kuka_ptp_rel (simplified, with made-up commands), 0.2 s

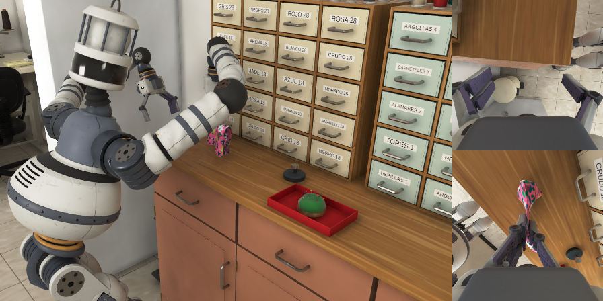R joints 146 22 86 80 -61 -103 3, 430 -90 989, -1 1 -100, 85 -53 -2, 4. L joints 125 59 104 104 -63 -91 -35, 410 196 930, 4 -42 -91, -100 -9 0, 120. Torso joints 370. Camera -454 -1087 1462, 62 67 -40, 73 -68 0

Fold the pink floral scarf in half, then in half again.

R: PTP_REL {A1 1.13, A2 -0.44, A3 -1.62, A4 0.05, A5 0.89, A6 1.19, A7 -11.53}
R: GRIP(5.3)
L: PTP_REL {A1 -0.06, A2 0.11, A3 0.00, A4 0.04, A5 0.00, A6 0.03, A7 -0.09}
